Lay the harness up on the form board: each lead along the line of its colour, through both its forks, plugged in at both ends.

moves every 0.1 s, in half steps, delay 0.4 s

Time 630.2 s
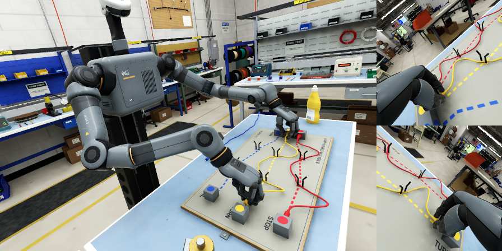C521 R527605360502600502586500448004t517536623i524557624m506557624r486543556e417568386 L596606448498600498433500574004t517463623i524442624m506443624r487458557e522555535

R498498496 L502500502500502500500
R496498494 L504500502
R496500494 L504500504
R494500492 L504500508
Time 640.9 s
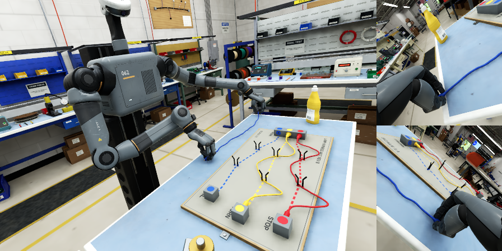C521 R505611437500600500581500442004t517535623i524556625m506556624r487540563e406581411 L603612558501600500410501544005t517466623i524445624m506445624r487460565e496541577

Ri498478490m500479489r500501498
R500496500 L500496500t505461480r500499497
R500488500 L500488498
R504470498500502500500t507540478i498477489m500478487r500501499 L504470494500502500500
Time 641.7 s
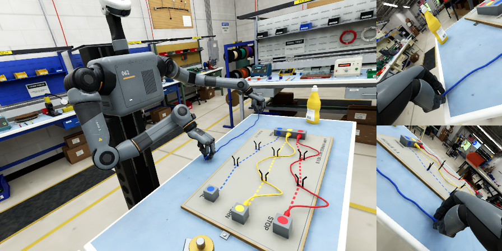C521 R505609437500600500581500441003t516536623i524556625m506556625r487541558e406582411 L603610558500600500410500544003t517464623i524445624m506445625r487459558e496541578

R485446442500506500500 L488446426500510500500t502477491i499513495m500514493r500500501
R472458429500506500500 L480456412500510500500
R462466419500506500500 L476464405498508500500t503474490i499514494m500515492r500501502
R458468417500504500500 L476468403498508500500t503473490i499515494m500516492
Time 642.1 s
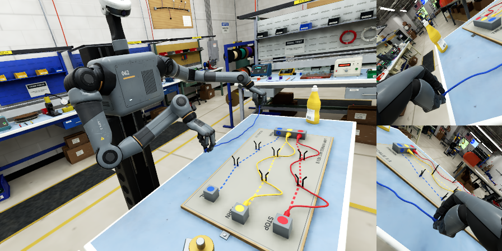C521 R506597433500600500579500439003t516536623i524555625m506556625r486542557e410581411 L604598552501600500413500549003t517465623i524445625m506445626r487458557e496536580

R458470417498504500500 L474468401500508500500t503472489
R460470417498506502500e459488469 L474468401500508500500t503471488i499515494m500517491
R460470417500506502500e463488471 L474470401500510502500t504469487i499516493
R460470417508504508500e477490477 L476470403498510502500
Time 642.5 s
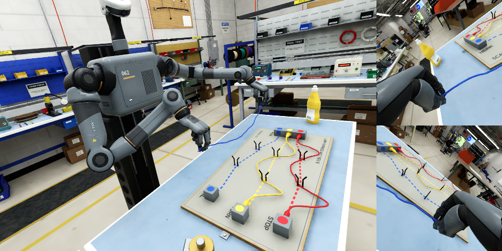C521 R499588417500600501576500435003t516536623i524555625m506556625r486543556e405580406 L599589532501600500416501555004t517466624i524446625m506445626r487458559e497532581

R462470417512506514500 L478468402498508500500
R472468427508506512500 L486468404500510500500t503473490i499514494m500515492
R483466436504508506500 L496466404500512500500t502478492i499512495m500513493
R495466450498510500500 L512464408498516500500t501483495i499509497m500511495r500500501
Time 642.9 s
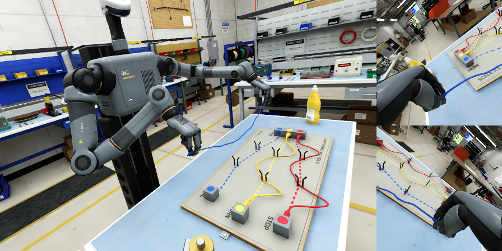C521 R490581399499600501574501433003t516536623i524555625m506556625r486543556e396578399 L593582510500600501420500561003t517466624i524446625m506446626r487459559e501531579

R507466464494510496500 L524464415498518500500t501486496i499507498m500509496r500500502
R515468476492510494500 L530466427498516500500
R520470486492508492500 L533470439500514500500t501483495i499509497m500510495
R518478494492506494500 L527478455500512500500t501482494i499509496r500500501
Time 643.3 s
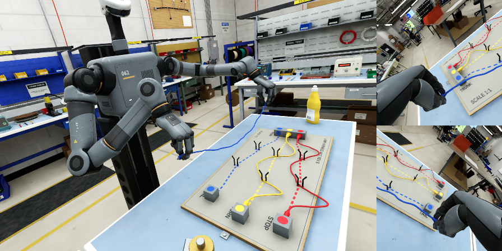C521 R484574383493599508570510429003t516536623i524555625m506556625r486543556e396576396 L591575489500600501426500567004t517466624i524446625m506446626r487459559e510530572

R512486498494504496500 L517484472498508498500t502481494i499510496m500511494
R504494500498502498500 L508492488498504498500t502480493m500512494
hold
L500498500t502478493i499511496m500512494
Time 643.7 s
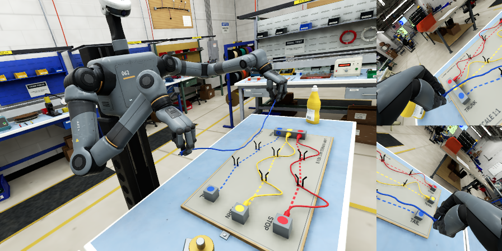C521 R487568379497600503566504425003t516536623i524555625m506556625r486543556e401574393 L597569475500600500433499574005t517467624i524446626m506446626r487459561e522531560

Lt502477492i499512495m500513493r500500499
hold
hold
R498506502 L496506502
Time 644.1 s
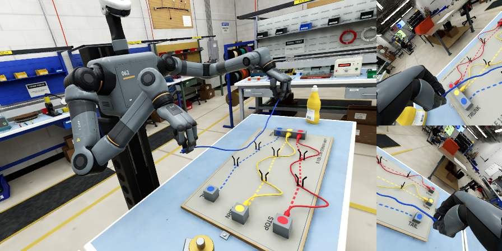C521 R489566378499600501564501423003t516536623i524555625m506556625r486543556e403574392 L599567472500600500436500577004t517466624i524446625m506446626r487459562e524531556

R494514504 L494514504500498500500
R494530508500498498500 L492530504500494500500
R496544510 L490544502498492502500
R502556508500496500500 L490556496498488502500
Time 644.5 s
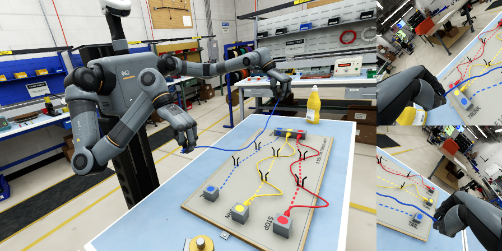C521 R489566378499600501564501423003t516536623i524555625m506556625r486543556e403574392 L599567471500600500436500577004t517466624i524446625m506446626r487459561e524531556

R512562508500494500500 L490564488498484502500
R530558507502494498500 L485558476498484500500
R546550509502494498500 L481550464498486500500
R558540511500494498500 L477540455498488500500
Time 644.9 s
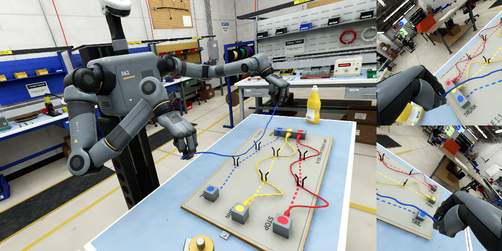C521 R488572380500600501565500424003t516536623i524555625m506556625r486543556e398575394 L598573472500600499433500574004t517466624i524446625m506446626r487459561e523534557

R566534511500496498500 L475534449500488502500
R564532511500494498500e540496495 L475534451500492502500
R554536509500490498500e530494493 L477536459
R536540505500484498500e510496494 L483540472498506500500
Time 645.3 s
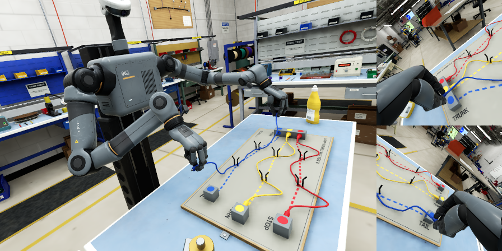C521 R494584381500600501568501427003t516536623i524555625m506556625r486543556e396577397 L594585467499600498425501566004t517466624i524446625m506446626r487459561e521541555

R522544504500480498500 L492542482498516500500
R508544502500478498500 L496544494500520500500
R500542500502478498500 L500542500500522500500
R498532498500484500500t506538480i498478490m500479488 L500534502500518500500
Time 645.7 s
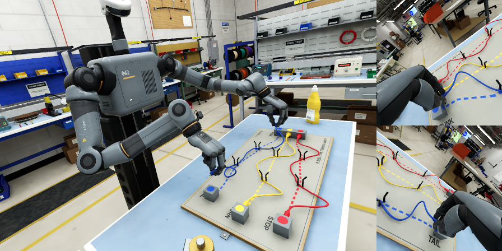C521 R509594384501600501573500432003t516536623i524555625m506556625r486543556e404576396 L589594456498600497422500562004t517466624i524446625m506446626r487459561e521548549

R498520498500490500500 L502518500500510498500
R500510498500494500500 L500508500
L500502500500502500500
hold
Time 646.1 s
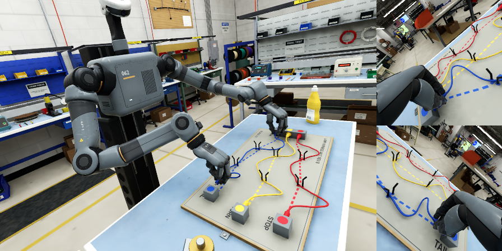C521 R511603384501600502583500444003t516536623i524555625m506556625r486543556e402575394 L588604455498600498432500573004t517466624i524446625m506446626r487459561e520550547

Lt502476491m500514493
hold
R498498500 L500500502
R496498498 L502500502
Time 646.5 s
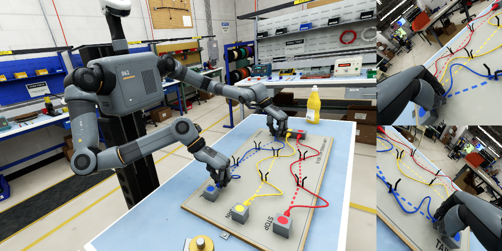C521 R511605383501600501585500447003t516535623i524555625m506556625r486543556e401575394 L588605455498600498434500575004t517466624i524446625m506446626r487459561e520550547

R496498496 L504498504
R496498494 L504498506
R494500492 L506500508
R492500492 L506500510
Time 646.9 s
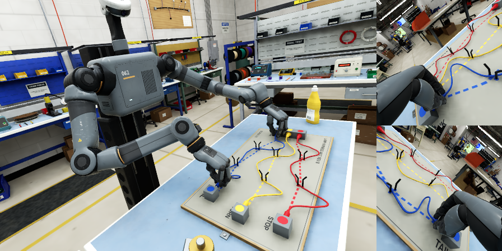C521 R511604383501600502585500447003t516535623i524555625m506556625r486543556e400575394 L588605455498600498434500575004t517466624i524446625m506446626r487459561e520550547

R492500492 L506500510
R492500492 L506500508
L506500508
R496502496
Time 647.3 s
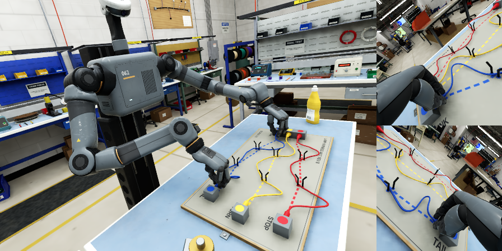C521 R509604382501600502585500447003t516535623i524555625m506556625r486543556e399575393 L589605456498600498434500575004t517466624i524446625m506446626r487459561e521550547

hold
hold
R496502494 L502500506
R496502492 L502500510
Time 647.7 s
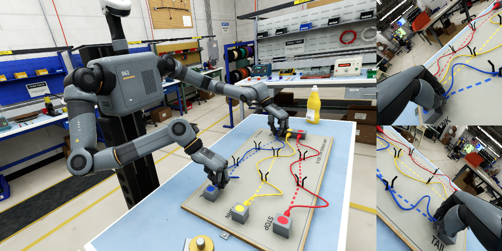C521 R508604381501600502585500447003t516536623i524555625m506556625r486543556e398575393 L590605457498600497434501576003t517466624i524446625m506446626r487459561e521549547

R490502490 L506502514
R486502486 L508502520
R484504486t505537481 L511502524
R482504484 L511502524t500477491m500515492
